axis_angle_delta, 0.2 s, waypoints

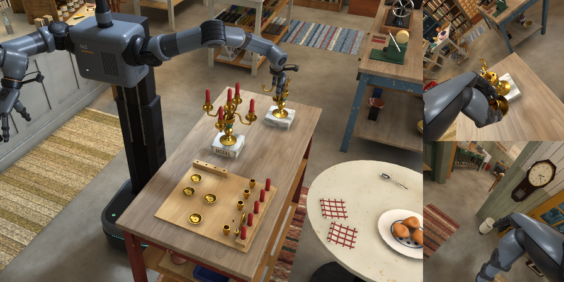R 607 -27 424, 0 0 -100, 100 0 0, 96, tips 17 -13 122, 29 106 123, 6 107 125, -18 107 121. L -224 717 240, 23 3 -97, 97 4 23, 25, tips 17 -25 124, 25 -66 124, 6 -67 125, -14 -43 56. Base. Camera 1337 959 1205, -73 -27 -63, -35 94 0

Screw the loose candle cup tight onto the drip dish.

right position: 0.0 0.0 0.1; thumb: 0.0 0.0 0.0
left position: 0.0 0.0 0.0; rotation: 0.05 -0.02 1.00 24.0; gripper: 3.3; thumb: 0.0 0.5 0.0; index: 0.0 -0.5 0.0; middle: 0.0 -0.7 0.0; ring: 0.0 0.1 0.2
base: 0.1 0.0 0.0
